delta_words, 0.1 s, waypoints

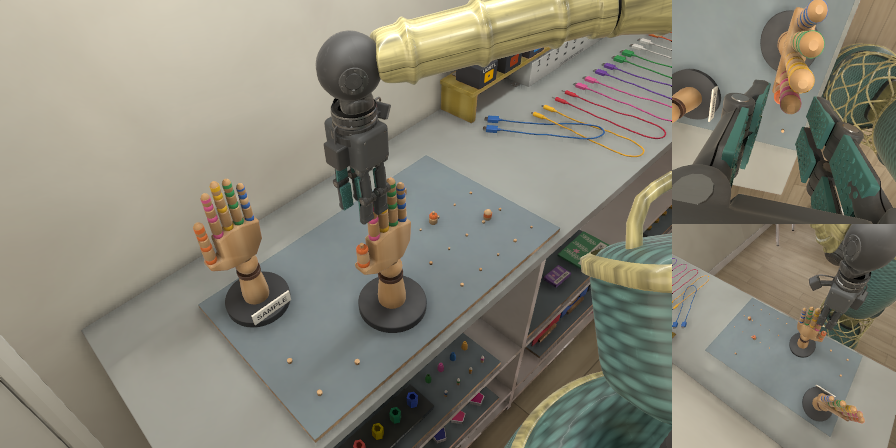R -17 566 643, 0 100 0, 64 0 -77, 36. Camera 892, -7 69 72, 99 11 0

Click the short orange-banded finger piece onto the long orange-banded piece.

R up 15 tipaway 0
